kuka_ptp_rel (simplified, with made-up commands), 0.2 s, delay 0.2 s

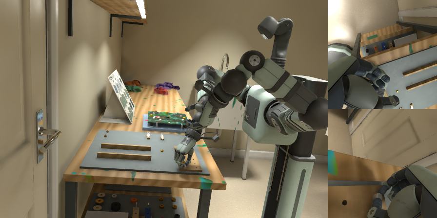R joints 114 -15 63 88 41 10 -26, 444 192 19, 1 0 -100, 73 68 1, 3, tips 15 27 91, 16 48 92, 6 37 62, -8 34 55. L joints 145 72 68 93 84 -38 66, 473 335 267, 56 -79 -24, 14 -19 97, 25, tips 12 -21 105, 18 -58 106, 4 -58 106, -10 -58 102. Torso joints 622. Base. Camera 622 1201 500, -8 -97 -24, -99 5 9

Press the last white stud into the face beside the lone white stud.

R: PTP_REL {A1 0.08, A2 0.00, A3 0.06, A4 -0.05, A5 0.04, A6 -0.10, A7 0.00}
R: GRIP(0.3)
R: SET_thumb({thumb_x 1.0, thumb_y 3.2, thumb_z -0.8})
R: SET_index({index_x 0.8, index_y -2.3, index_z -0.8})
R: SET_middle({middle_x 0.0, middle_y 0.0, middle_z -1.0})
R: SET_ring({ring_x 0.0, ring_y 0.0, ring_z -1.0})
